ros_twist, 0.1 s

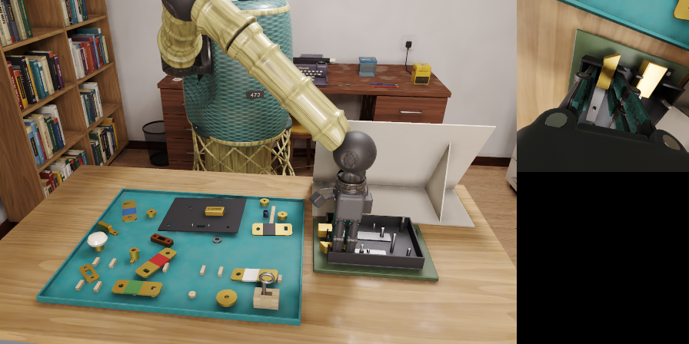R 801 62 46, 0 -1 -100, -94 34 0, 30. Base. Camera 1492 -305 641, -85 21 -48, 24 97 0

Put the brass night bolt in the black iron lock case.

twist: {linear: {x: -0.004, y: 0.007, z: 0.087}, angular: {x: 0.00, y: 0.00, z: 0.00}}
gripper: {position: 0.030}
cmd_vel: {linear: {x: 0.000, y: 0.000}, angular: {z: 0.00}}
